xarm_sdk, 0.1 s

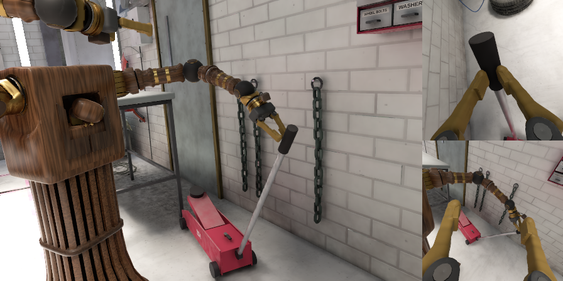R 441 -66 1162, -11 98 -14, 99 11 -1, 100. L 695 309 825, 68 -20 -71, -41 -90 -14, 15. Camera 1022 -674 1057, -51 83 -22, 86 50 -8
right.set_servo_cartesian([440.9, -66.3, 1162.1, -177.1, -81.9, 93.3])
right.set_gripper_position(850)
left.set_servo_cartesian([695.2, 308.6, 824.6, -168.5, -44.0, -32.8])
left.set_gripper_position(129)

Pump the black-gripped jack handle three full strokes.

right.set_servo_cartesian([443.1, -67.1, 1161.1, -176.5, -82.0, 92.6])
left.set_servo_cartesian([654.6, 338.0, 856.2, -171.0, -39.7, -30.6])
left.set_gripper_position(119)
